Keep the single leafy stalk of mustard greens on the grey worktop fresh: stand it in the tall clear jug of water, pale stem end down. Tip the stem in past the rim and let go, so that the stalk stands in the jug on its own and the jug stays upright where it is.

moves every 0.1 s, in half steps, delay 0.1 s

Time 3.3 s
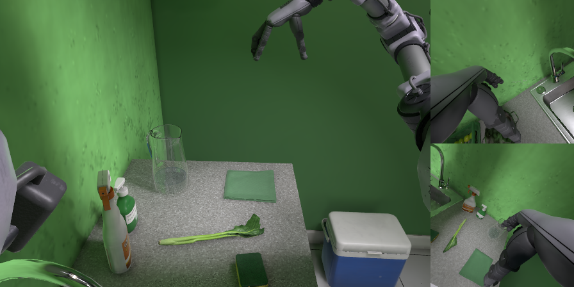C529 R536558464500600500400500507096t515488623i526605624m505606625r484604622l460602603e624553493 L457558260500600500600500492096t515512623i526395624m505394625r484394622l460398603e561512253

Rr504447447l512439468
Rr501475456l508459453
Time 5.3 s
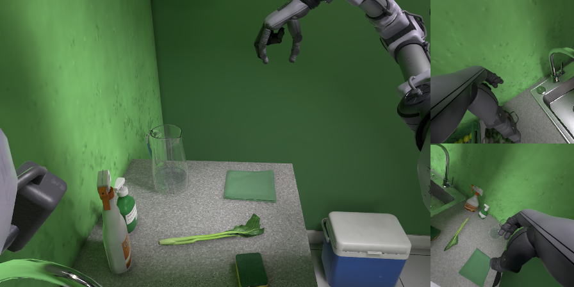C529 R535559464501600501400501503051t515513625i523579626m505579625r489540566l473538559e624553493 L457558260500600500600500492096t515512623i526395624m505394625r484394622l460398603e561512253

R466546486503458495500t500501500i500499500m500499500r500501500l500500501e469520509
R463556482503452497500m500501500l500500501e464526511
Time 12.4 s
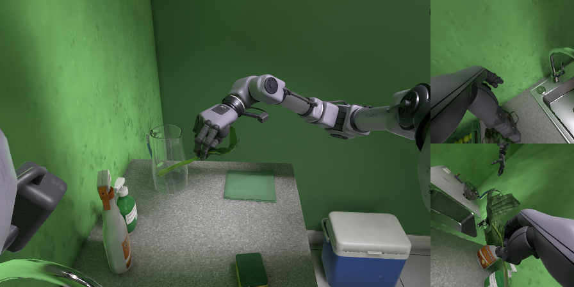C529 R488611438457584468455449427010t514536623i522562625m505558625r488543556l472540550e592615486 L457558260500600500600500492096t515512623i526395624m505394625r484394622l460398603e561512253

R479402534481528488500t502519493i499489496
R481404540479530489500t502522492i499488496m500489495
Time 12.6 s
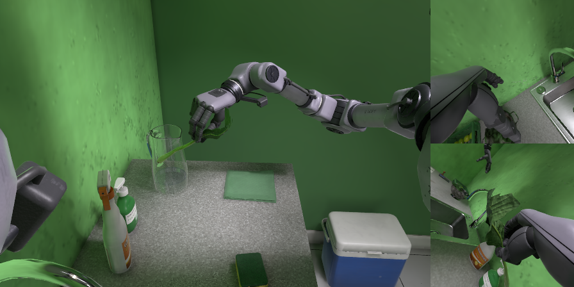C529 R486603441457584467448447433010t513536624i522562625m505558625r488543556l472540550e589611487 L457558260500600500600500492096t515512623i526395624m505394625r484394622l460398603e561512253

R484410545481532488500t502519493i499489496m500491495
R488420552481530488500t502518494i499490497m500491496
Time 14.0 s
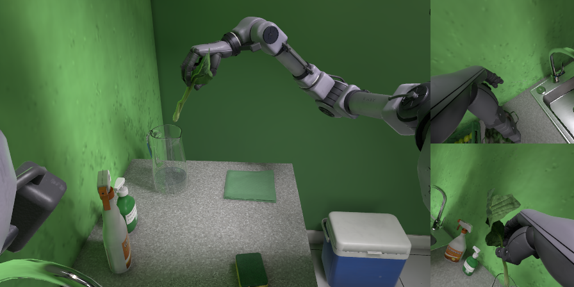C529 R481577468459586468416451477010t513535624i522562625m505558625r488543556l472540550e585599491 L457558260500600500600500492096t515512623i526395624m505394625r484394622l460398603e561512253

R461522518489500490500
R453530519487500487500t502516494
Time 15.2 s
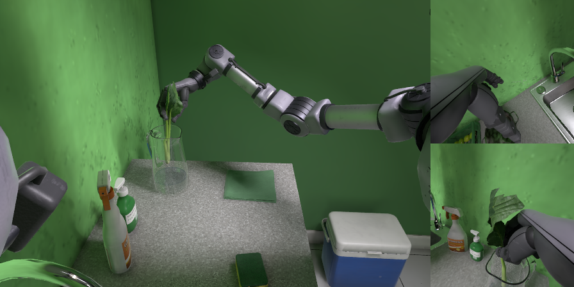C529 R460611485482580443405470488009t513536624i522561625m505558625r488543556l472540550e556605474 L457558260500600500600500492096t515512623i526395624m505394625r484394622l460398603e561512253

R494532508
R497522505500502498500t503517494i499490497m500490496
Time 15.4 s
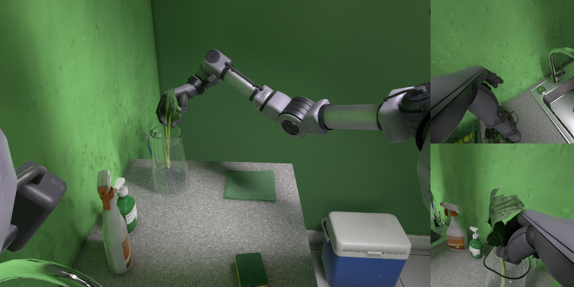C529 R460615486483579442405471488009t513536624i522561625m505558625r488543556l472540550e554605473 L457558260500600500600500492096t515512623i526395624m505394625r484394622l460398603e561512253

Rm500491496
R499504502
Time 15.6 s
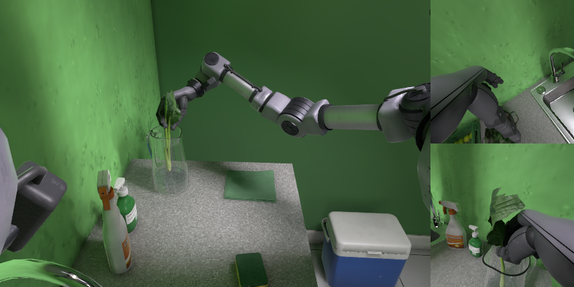C529 R459617486483580442405472489008t513536624i522560624m505558625r488543556l472540550e554605473 L457558260500600500600500492096t515512623i526395624m505394625r484394622l460398603e561512253

hold
hold
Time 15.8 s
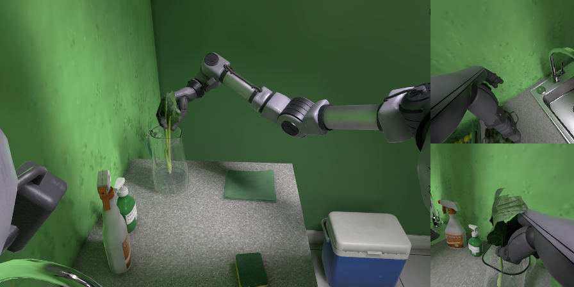C529 R459618487483580442405472489008t513536624i522560625m505558625r488543556l472540550e554605472 L457558260500600500600500492096t515512623i526395624m505394625r484394622l460398603e561512253

Rt501512496i500494498m500493497
Rt500504499i500498499m500498499
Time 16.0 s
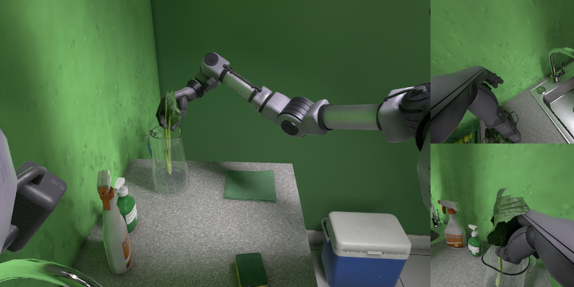C529 R459618487483580442405472489007t513537623i522560625m505557625r488543556l472540550e554605472 L457558260500600500600500492096t515512623i526395624m505394625r484394622l460398603e561512253

Rt500497501i500501500m500503501
Rt500497501i500502501
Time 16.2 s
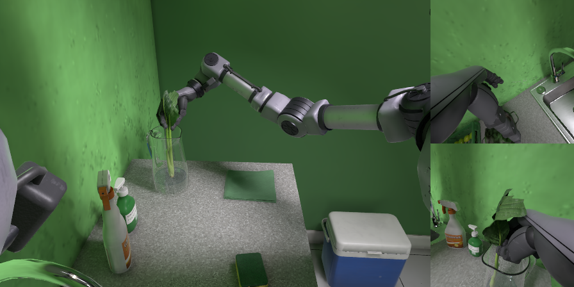C529 R459617486483580442405472489005t513538623i522560624m505556625r488543556l472540550e554605472 L457558260500600500600500492096t515512623i526395624m505394625r484394622l460398603e561512253

Rt500497500i500502500m500503500
Rt500497500i500502500m500503500
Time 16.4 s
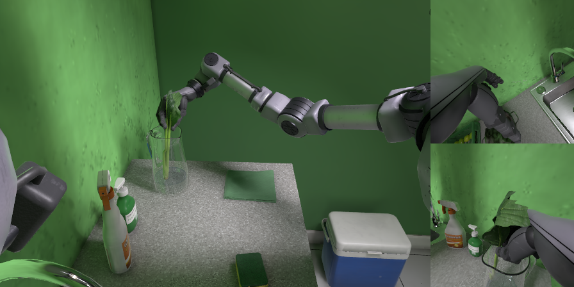C529 R459617486483580442405472489008t513536624i522561625m505558625r488543556l472540550e554605472 L457558260500600500600500492096t515512623i526395624m505394625r484394622l460398603e561512253

Rt500496500i500503500m500504500
Rt501492500i501507500m500508500r500499503l500499503
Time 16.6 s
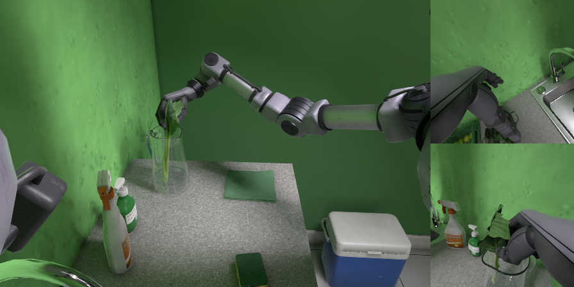C529 R459617486483580442405472489012t513535624i522562625m505560625r488543556l472540550e554605472 L457558260500600500600500492096t515512623i526395624m505394625r484394622l460398603e561512253

Rt501491500i501508500m500509500r500499505l501498505
Rr500499505l501497506
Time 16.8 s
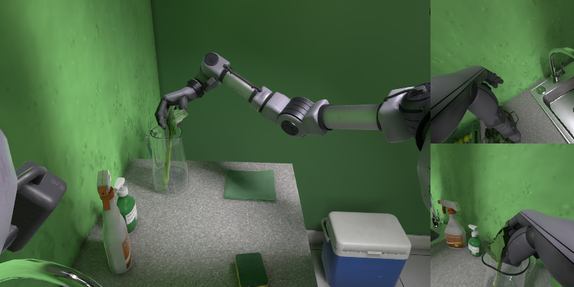C529 R459617486483580442405472489020t514530624i522566625m505564625r488542557l472540552e554605472 L457558260500600500600500492096t515512623i526395624m505394625r484394622l460398603e561512253

Rt501496501i500502501r500499505l500498505
Rr500499505l500500504
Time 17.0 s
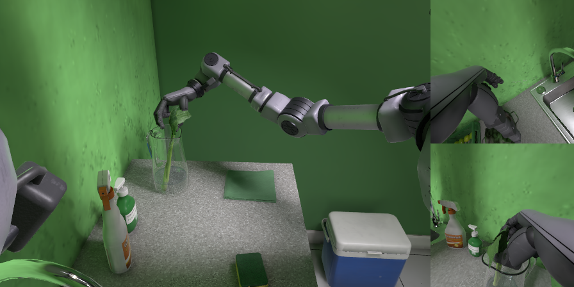C529 R459617487483580442405472489029t514526624i523570625m505569625r488542561l473538556e554605472 L457558260500600500600500492096t515512623i526395624m505394625r484394622l460398603e561512253

Rt501497500i500501500m500502500r500499504
R507496504t501494500i500504500m500506500r500499503l500500502
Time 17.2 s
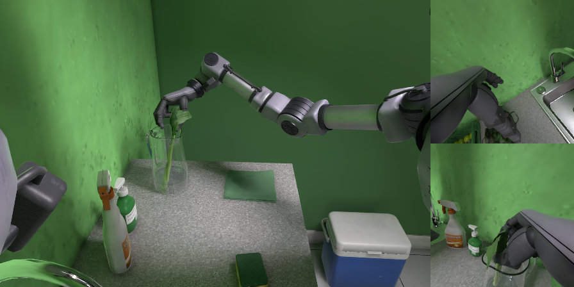C529 R459617487483580442405472489030t514525625i523570626m505569625r489541564l473538558e554605472 L457558260500600500600500492096t515512623i526395624m505394625r484394622l460398603e561512253

R513490513t500491500i501508500m500509500
R524482523t500492500i501508500m500508500
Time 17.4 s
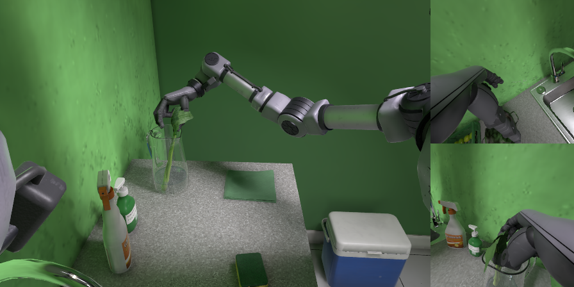C529 R460617487483580442405472489036t515521624i523572625m505573625r489540565l473538559e554605473 L457558260500600500600500492096t515512623i526395624m505394625r484394622l460398603e561512253

R530478532
R540474540t500497500
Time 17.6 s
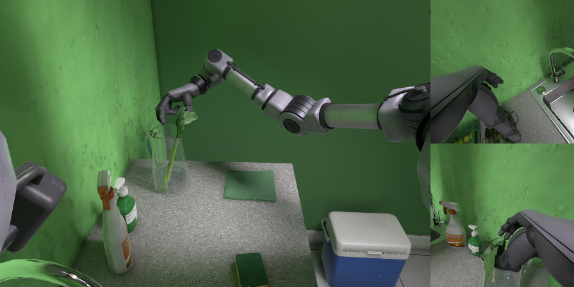C529 R463615490483580442405472489047t515516624i523578625m505578625r489540566l473537560e556604474 L457558260500600500600500492096t515512623i526395624m505394625r484394622l460398603e561512253

R548470548
R554466553
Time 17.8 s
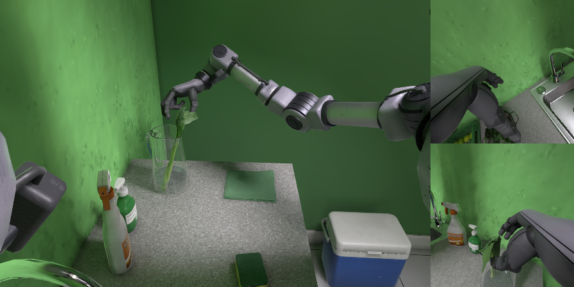C529 R467612494483580442405472489050t515515624i523579625m505579625r489540566l473537560e558603477 L457558260500600500600500492096t515512623i526395624m505394625r484394622l460398603e561512253

R554466555
R549470550
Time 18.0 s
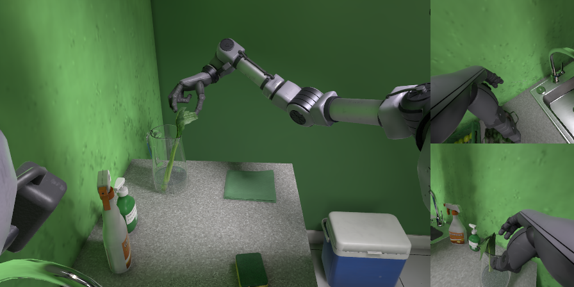C529 R472609500483580442405472489050t515514624i523579625m505579625r489540566l473537560e562600480 L457558260500600500600500492096t515512623i526395624m505394625r484394622l460398603e561512253

R543474543
R534480531
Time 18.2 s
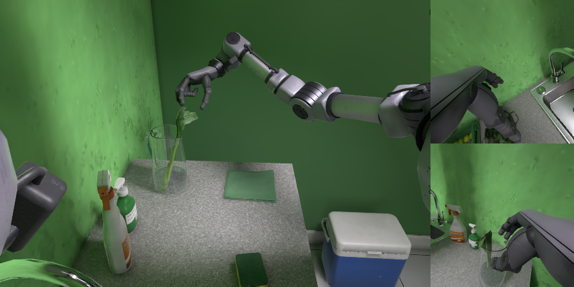C529 R477606505483580442405472489050t515514624i523579625m505579625r489540566l473537560e564597483 L457558260500600500600500492096t515512623i526395624m505394625r484394622l460398603e561512253

R526484525
R515492513
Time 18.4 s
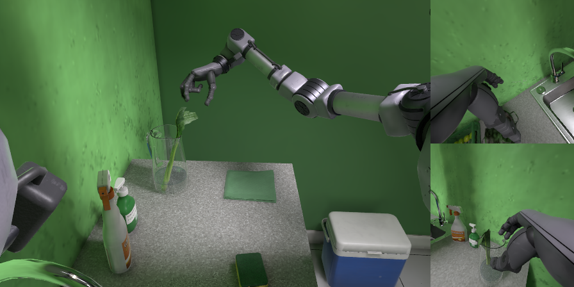C529 R480604507483580442405472489050t515514624i523579625m505579625r489540566l473537560e566595484 L457558260500600500600500492096t515512623i526395624m505394625r484394622l460398603e561512253

R505498505
hold
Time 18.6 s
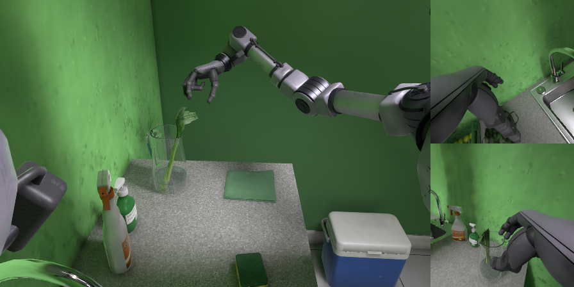C529 R482603509483580442405472489050t515514624i523579625m505579625r489540566l473537560e567594485 L457558260500600500600500492096t515512623i526395624m505394625r484394622l460398603e561512253

hold
R500500500
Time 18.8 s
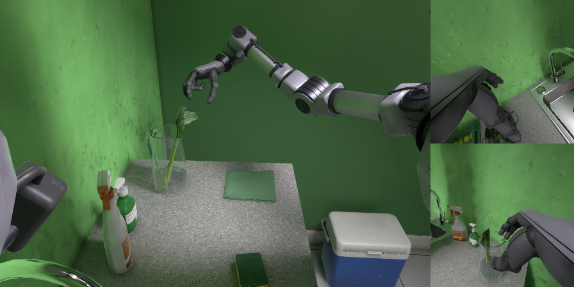C529 R482603509483580442405472489050t515514624i523579625m505579625r489540566l473537560e566594485 L457558260500600500600500492096t515512623i526395624m505394625r484394622l460398603e561512253

hold
hold
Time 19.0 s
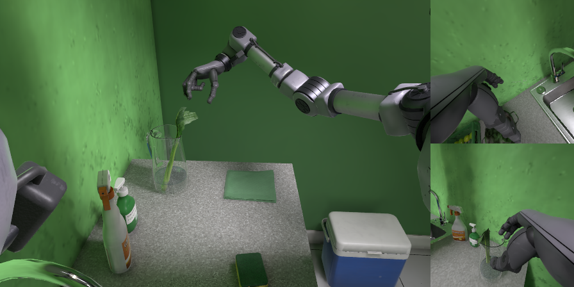C529 R482603509483580442405472489050t515514624i523579625m505579625r489540566l473537560e566594485 L457558260500600500600500492096t515512623i526395624m505394625r484394622l460398603e561512253

hold
hold
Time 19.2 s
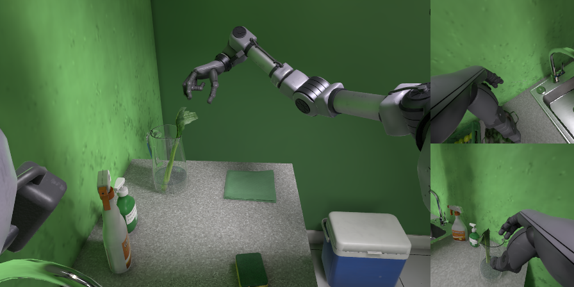C529 R482603509483580442405472489050t515514624i523579625m505579625r489540566l473537560e566594485 L457558260500600500600500492096t515512623i526395624m505394625r484394622l460398603e561512253

hold
hold
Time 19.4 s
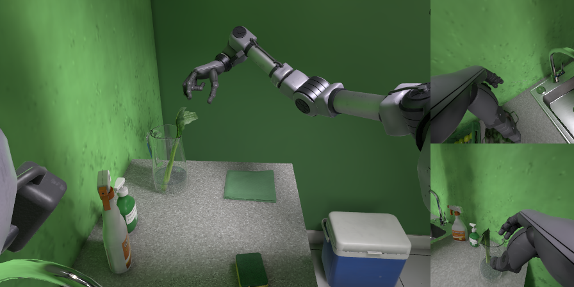C529 R482603509483580442405472489050t515514624i523579625m505579625r489540566l473537560e566594485 L457558260500600500600500492096t515512623i526395624m505394625r484394622l460398603e561512253

done
